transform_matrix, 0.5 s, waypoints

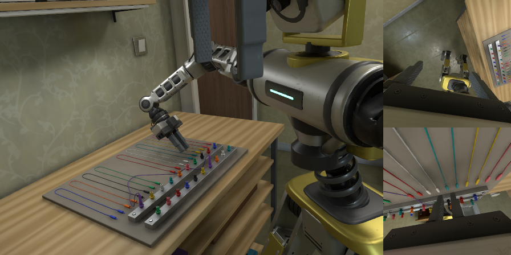R 191 -510 858, -42 52 -74, -77 -63 0, 17. L 295 173 1268, 0 0 -100, 0 -100 0, 110. Base. Camera 411 460 1312, -24 -90 -36, -95 29 -10
right matrix: 0.472 -0.775 -0.421 0.191 -0.574 -0.633 0.520 -0.510 -0.669 -0.004 -0.744 0.858; gripper: 0.017
left matrix: 1.000 0.003 0.000 0.295 0.003 -1.000 -0.002 0.173 0.000 0.002 -1.000 1.268; gripper: 0.110
base: 0.000 0.000 0.000

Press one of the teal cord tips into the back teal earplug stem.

right matrix: 0.474 -0.774 -0.420 0.176 -0.573 -0.634 0.520 -0.494 -0.668 -0.006 -0.744 0.828
